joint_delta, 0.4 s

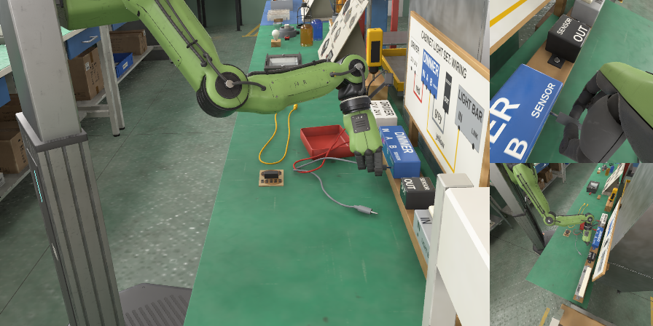R joints 15 31 77 -97 120, 460 -482 32, 27 1 -96, -55 -82 -16, 0, tips 18 36 106, 19 56 108, 6 45 63, -10 42 56. Torso joints 792. Base. Camera -285 -1252 553, 44 80 -42, 86 -50 -6

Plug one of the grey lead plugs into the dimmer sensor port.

R511499483510497500t502517489i504483488m500500500r500500500 B500500500
